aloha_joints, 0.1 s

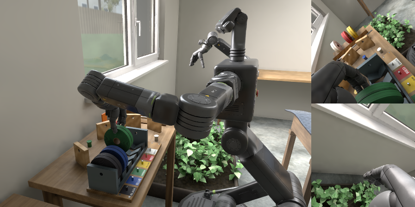R joints 116 98 -73 123 -99 99 -136, 329 -469 305, 0 0 -100, 91 -42 0, 96, tips 15 -12 123, 21 106 124, 4 106 125, -13 107 122, -28 104 102. L joints 83 90 -69 87 130 -91 -80, 358 469 197, 5 -7 -100, -16 98 -8, 25, tips 15 -26 124, 24 -66 125, 6 -66 126, -10 -43 55, -22 -42 51. Torso joints 254. Base. Camera -74 1033 534, 42 -85 -33, -90 -45 1
[1.445, 1.573, -1.207, 1.516, 2.277, -1.595, -1.404, 0.26, 0.015, -0.026, 0.124, 0.024, -0.066, 0.125, 0.006, -0.066, 0.126, -0.010, -0.043, 0.055, -0.022, -0.042, 0.051, 2.026, 1.702, -1.274, 2.139, -1.735, 1.733, -2.371, 1.00, 0.015, -0.012, 0.123, 0.021, 0.106, 0.124, 0.004, 0.106, 0.125, -0.013, 0.107, 0.122, -0.028, 0.104, 0.102, 0.254, 0.000, 0.000, 0.000]

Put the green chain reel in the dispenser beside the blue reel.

[1.395, 1.585, -1.243, 1.538, 2.272, -1.521, -1.441, 0.11, 0.016, -0.039, 0.121, 0.023, -0.058, 0.123, 0.006, -0.060, 0.123, -0.010, -0.043, 0.055, -0.021, -0.042, 0.051, 2.026, 1.702, -1.274, 2.139, -1.735, 1.733, -2.371, 1.00, 0.015, -0.012, 0.123, 0.021, 0.106, 0.124, 0.004, 0.106, 0.125, -0.013, 0.107, 0.122, -0.028, 0.104, 0.102, 0.254, 0.000, 0.000, 0.000]
